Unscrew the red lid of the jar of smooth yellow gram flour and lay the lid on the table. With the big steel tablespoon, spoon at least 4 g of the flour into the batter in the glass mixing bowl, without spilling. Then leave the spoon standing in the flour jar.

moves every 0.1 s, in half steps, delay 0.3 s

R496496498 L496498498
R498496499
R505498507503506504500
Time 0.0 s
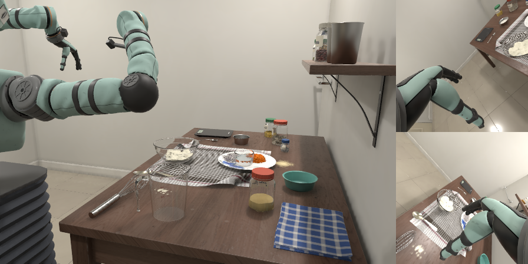C514 R462523513500600500529500596080t513490603i518589604m503590605e471521433 L381512564500600500471500404081t513510603i518411604m503410605e300472555

R518500518506516505500
R532504530511526510500
R547508539513534513500
R563512548518544513500e505508512
R582518555524552514500e506512514
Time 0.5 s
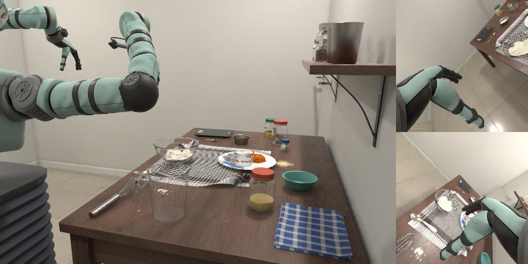C514 R463523515498600501533499595080t513490603i518589604m503590605e471521433 L381512564500600500471500404081t513510603i518411604m503410605e300472555

R602524556528558512500e505508516
R620532551530562506500e505508516
R634538545532562498500e505508516 L496496498
R646542535534560490500e506508519
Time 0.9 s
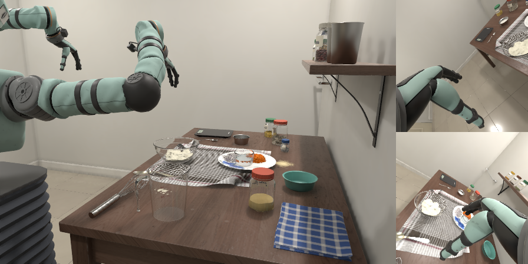C514 R479526527489598517563493577080t513490603i518589604m503590605e472521436 L381512564500600500471500404081t513510603i518411604m503410605e300472555

R651546520534556481500e506512519
R650546504531548473500e504504518
R641546490529536465500e504504518
R626544481520520461500e504508515
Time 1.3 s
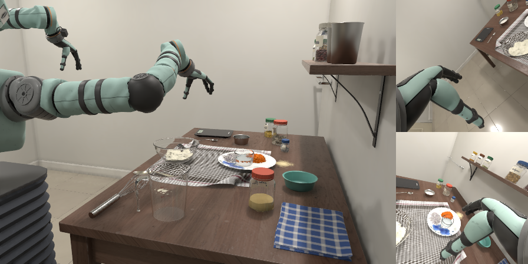C514 R509535538501591542591481538080t513489603i518589604m503590605e473522440 L381512564500600500471500404081t513510603i518411604m503410605e300472555

R608536472506504456500e504500518
R594508469487486451500e501478521
R573486465470472453500e500464522
R542496465465464471500e498464517
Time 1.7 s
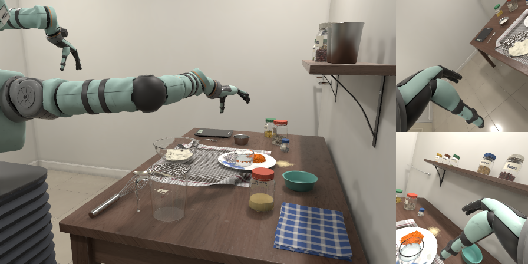C514 R539545538530579553591459509080t513489603i518589604m503590605e474523444 L381512564500600500471500404081t513510603i518411604m503410605e300472555

R514520462467462495500e496468512
R501538445466466510500e496472507
R497542422463474520500e495472502
R493542402461482525500
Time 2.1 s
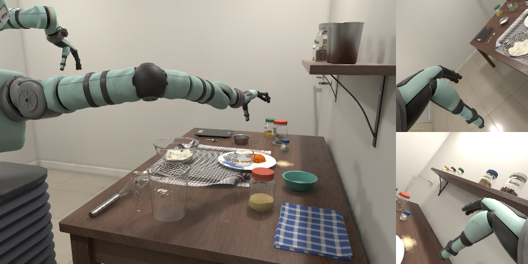C514 R559548530546575548569436534080t513489603i518589604m503590605e474515448 L381512564500600500471500404081t513510603i518411604m503410605e299472555

R490532390461490528500
R488524386463498529500
R488514391467504526500
R487506402470508523500
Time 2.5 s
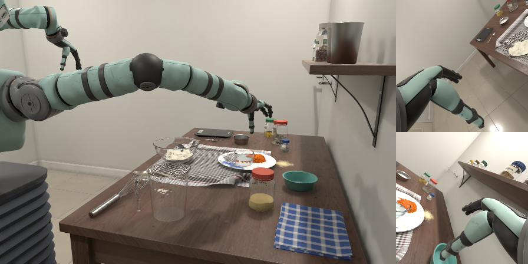C514 R559558515527590533565458563080t513489603i518589604m503590605e473509448 L381512564500600500471500404081t513510603i518411604m503410605e299472555

R487502419475510519500
R489498438482508513500
R488496461488504510500
R491496482
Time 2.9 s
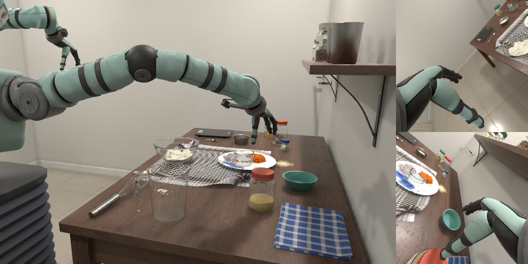C514 R558563493509599512571485569080t513489603i518589604m503590605e471504447 L381512564500600500471500404081t513510603i518411604m503410605e299472555

hold
R495496497
hold
hold
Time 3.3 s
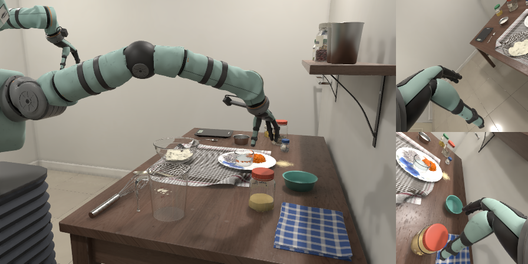C514 R556563481500600500575500566080t513489603i518589604m503590605e470502447 L381512564500600500471500404081t513510603i518411604m503410605e299472555

Lt500501500i500498500
Lt500507497i500492496m500495498
Lt500513493i500486493m500489494
Lt499517489i500482488m500482489
Lt499514489i500485489m500487490
Lt499510492i500490492m500491493
Lt499505495i500493493m500494494
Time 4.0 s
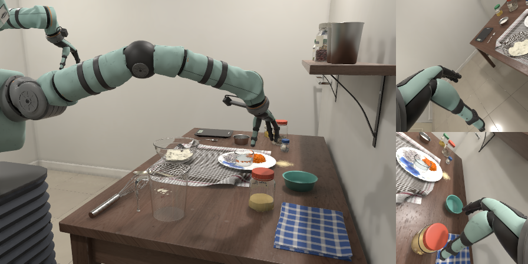C514 R556563481500600500575500566080t513489603i518589604m503590605e470502447 L381512564500600500471500404081t513516601i518406602m503406603e299472555

Li500495495
Li500496495m500497498
Lt501500499i500497495
Li500497496
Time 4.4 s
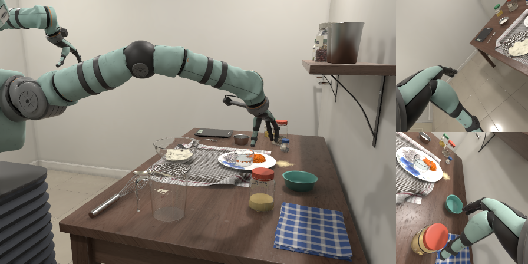C514 R556563481500600500575500566080t513489603i518589604m503590605e470502447 L381512564500600500471500404081t512530590i518393594m503392593e299472555

Li500497496
R496498498 Lt501500500i500500499
R496504498
R495514497
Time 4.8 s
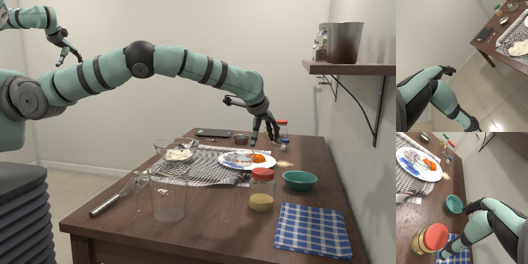C514 R556563481500600500575500566080t513489603i518589604m503590605e470502447 L381512564500600500471500404081t512531589i517390591m503389591e299472555

R492528498
R492540498
R492552498500502500500
R494558499
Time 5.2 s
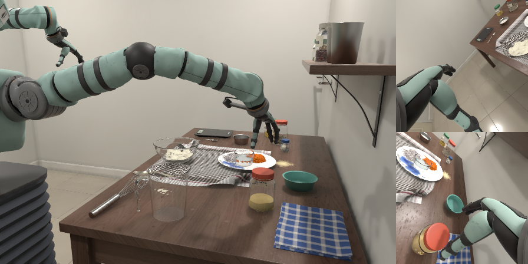C514 R556566481500600500575500566080t513489603i518589604m503590605e471503447 L381512564500600500471500404081t513531589i517390590m503389591e299472555

R494554499
R495546497
R495534497
R495524497
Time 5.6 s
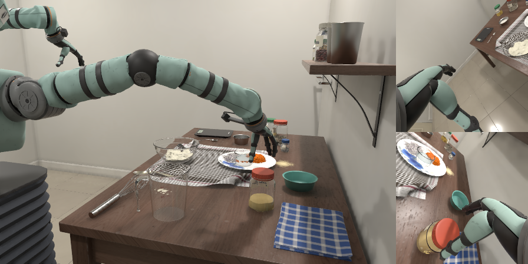C514 R555576481500600500576500565080t513489603i518589604m503590605e472509447 L381512564500600500471500404081t513531589i517390590m503389591e299472555

R496514498
R496506498
hold
hold
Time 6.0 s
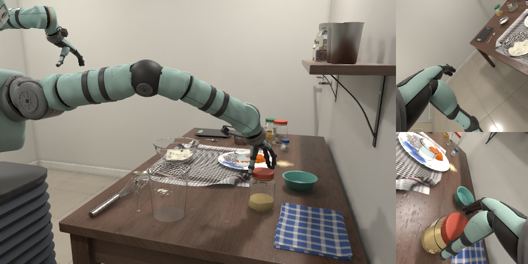C514 R555586481500600500576500565080t513489603i518589604m503590605e473514446 L381512564500600500471500404081t513531589i517390590m503389591e299472555

hold
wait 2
R493492496
hold
hold
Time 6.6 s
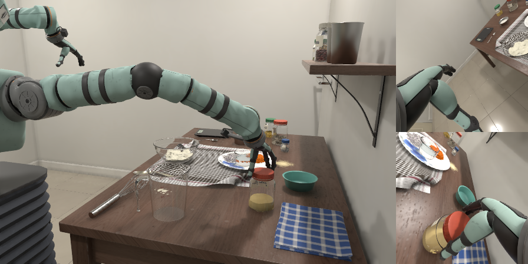C514 R555588481500600500576500565080t513489603i518589604m503590605e474515446 L381512564500600500471500404081t513531589i517390590m503389591e299472555

hold
Rt500505501i500495501m500495500
hold
R495494497i500495501m500495500
Rt500506500i500495500m500495500
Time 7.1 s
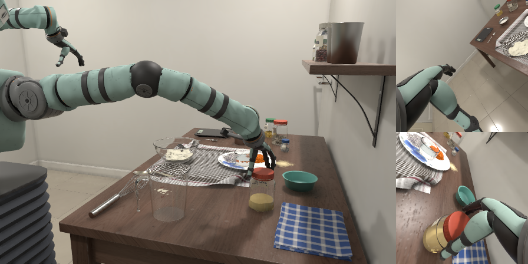C514 R554587481500600500576500565080t513489603i518589604m503590605e473514446 L381512564500600500471500404081t513531589i517390590m503389591e299472555

Rt500506500i500495500m500495500
Rt500506500i500496500m500495500
Rt500506500i500495500m500495500
Rt500506500i500495500m500501500
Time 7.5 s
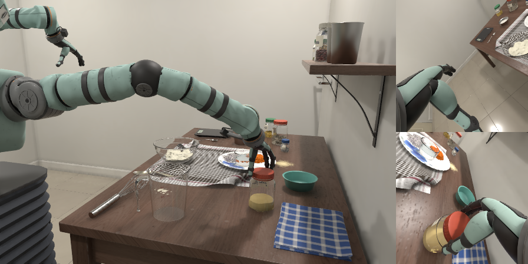C514 R554587481500600500576500565075t513495604i518583606m503584605e473514446 L381512564500600500471500404081t513531589i517390590m503389591e299472555

Rt500506500i500495500m500501500
Rt500502500i500499500m500499500
Rt501517500i500489501m500493500
Rt502533495i499478499m500487499
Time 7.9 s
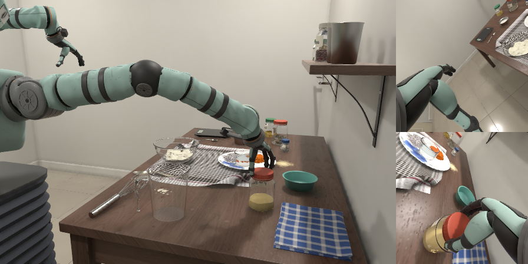C514 R554587481500600500576500565063t513502604i518577605m504580605e473514446 L381512564500600500471500404081t513531589i517390590m503389591e299472555

Rt503544488i499469496m500483498
hold
Rt503542487i499469495m501481498
hold
hold
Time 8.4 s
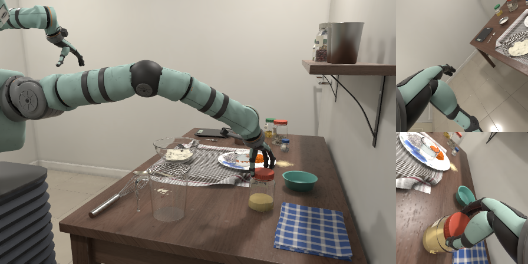C514 R554587481500600500576500565057t513508605i518575606m503579605e473514446 L381512564500600500471500404081t513531589i517390590m503389591e299472555

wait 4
Re503500508
hold
R496494498 L497500501499500497500
R497490496 L497504501497502496500
R496482498 L498512504496504494500
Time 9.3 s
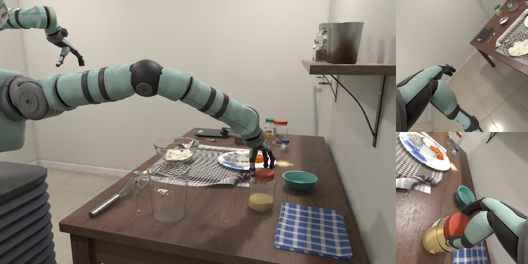C514 R554587481500600500576500565056t514508605i518575606m503579605e473513447 L381512564500600500471500404081t513531589i517390590m503389591e299472555

R496470498 L498520508495506488500
R493456501 L497530514490508484500
R490444506500498500500 L498540517487510478500
R484438514500494500500 L499548520484512474500
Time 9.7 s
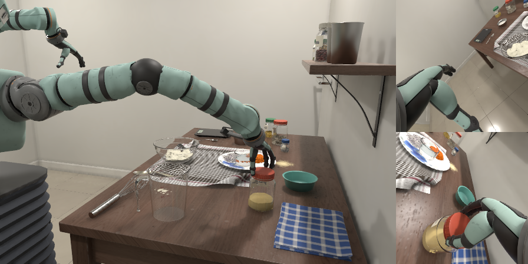C514 R554586481500600500576500565056t514508605i518574606m503579605e473512447 L381514564503600498470499405081t513531589i517390590m503389591e298474557

R475438528501492498500 L500554522483512471500
R466446541500488500500 L502556523481514470500
R455454554502484501500 L501556525481514470500
R445466564502482501500 L503558526481514470500
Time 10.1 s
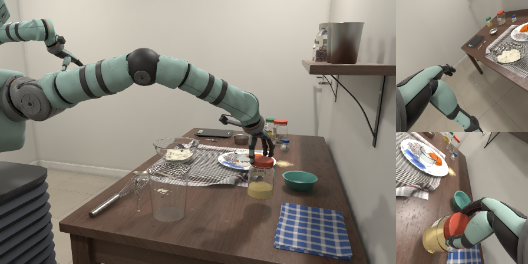C514 R553576483500600500574500567056t514508605i518574606m503579605e471505446 L382523568517598488462495408081t513531589i517390590m503389591e291486565

R435478575500478500500 L504558524482514469500
R431486579500476500500 L502558523482514469500
R425488579502474501500 L502558523481512470500
R421492577502472501500e502502501 L504558524481512470500
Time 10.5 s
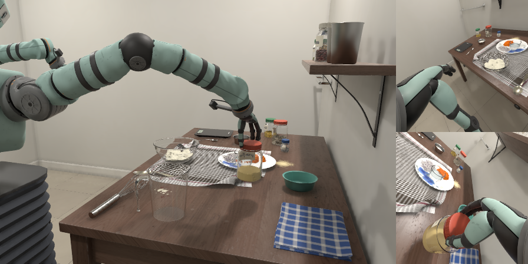C514 R544567495500600500566500575056t514508605i518574606m503579605e468497447 L384536573536589471451492413081t513531589i517390590m503389591e282506572

R418494575502474501500 L504560522482514469500
R414494573502474501500t501542486 L504560522482514469500
R411494570500472500500 L504558524481514470500
R411494565502470501500 L504558522483514471500
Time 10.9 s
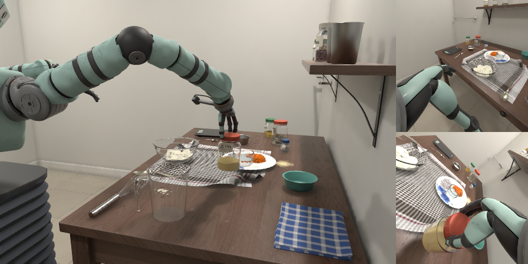C514 R528566513500600500550500586056t514508605i518574606m503579605e467494447 L386549578550574454440492420081t513531589i517390590m503389591e276527574

R409494562501470503500 L504560522484512470500
R406494558501470503500 L504558522483512471500
R403494554502470501500t505542487 L505554521484512474500
R402494552502470501500e530582504 L505546516488510476500
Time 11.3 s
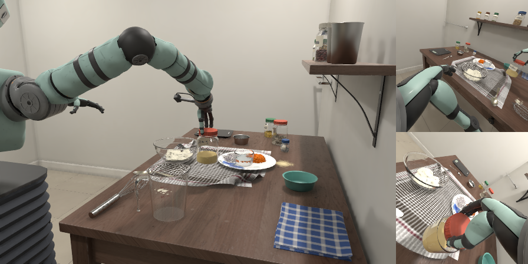C514 R509566530501600500531500595056t511508604i518574606m503579605e467495449 L388562583558553439430495429081t513531589i517390590m503389591e276548570

R401492549502470501500e529592513 L504536511489508481500
R398492547502468501500e524584528 L503526508493506487500
R397492544502466501500e518570540 L500516504496504491500
R395494539500466500500 L497508501
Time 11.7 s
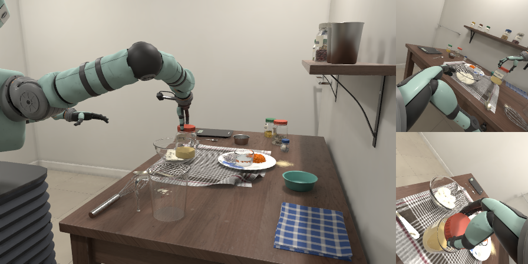C514 R491565542500600499511501599056t511508604i518574606m504579605e472506450 L390573588561535429424501435081t513531589i517390590m503389591e285566563

R394494536500466500500t506542487
R395494535502466501500
R396494533502464501500
R396494528502464501500
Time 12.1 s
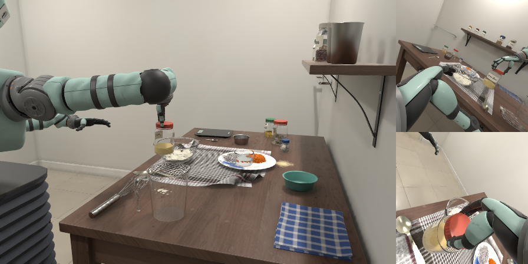C514 R469565553500600500486500599056t511508604i518574606m504579605e476521458 L391578589560525424421505439081t513531589i517390590m503389591e290570560

R394494525501464503500
R394494520499464502500
R393492518500464500500
R397492513502466501500
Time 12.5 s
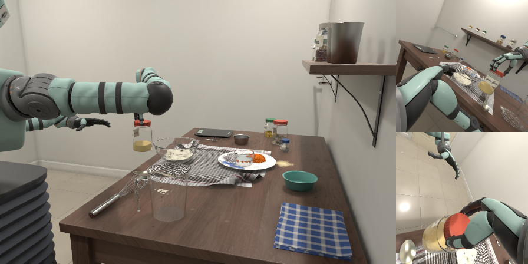C514 R444565562500600500457500590056t513507604i518574606m503578606e476530472 L391579590561525425421505438081t513531589i517390590m503389591e290570560

R404494508502468501500
R417494505502472501500
R434494503500478500500
R453494501499484502500
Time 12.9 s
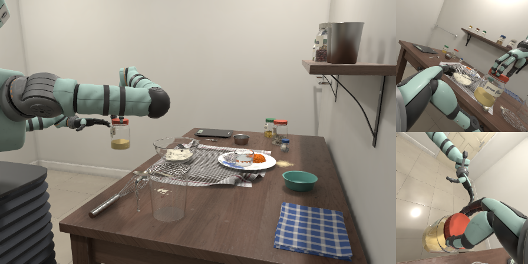C514 R423564566500600499437501577056t513507604i518574606m503578606e472535488 L391578590561525425421504438081t513531589i517390590m503389591e290570560

R469496500501490503500
R482496500502494501500
R492494498
R497494496
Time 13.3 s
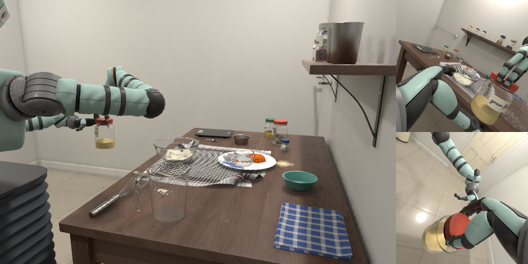C514 R406564568500600499422500562056t513507605i518574606m503578606e467537498 L390578590561525425421505438081t513531589i517390590m503389591e290570560

hold
R499496497
hold
hold
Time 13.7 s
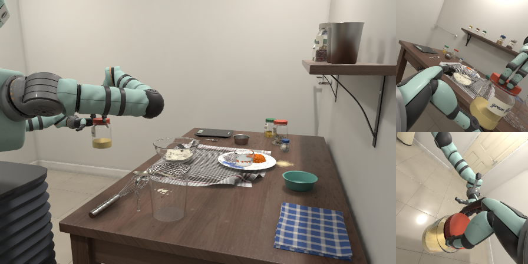C514 R403564568500600500420500560056t513507605i518574606m503578606e466537500 L390578590561525425421505438081t513531589i517390590m503389591e290570560

R501496498 L497492496
R501498498
hold
hold
L503496490t500499502i500503502m500503502
